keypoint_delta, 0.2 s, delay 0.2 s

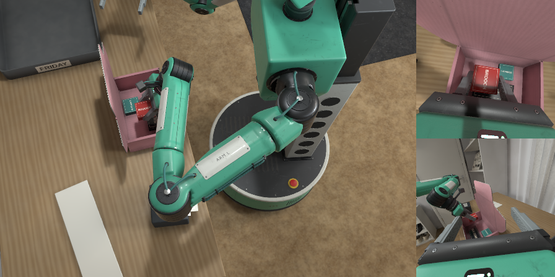R -267 1023 865, -16 12 -98, -99 -2 16, 110. L -202 1189 599, -55 82 -15, -26 0 97, 54. Base. Camera 1310, 0 92 38, 100 0 0

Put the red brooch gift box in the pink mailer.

R500500500 L476540494501498490496498510 B500500500
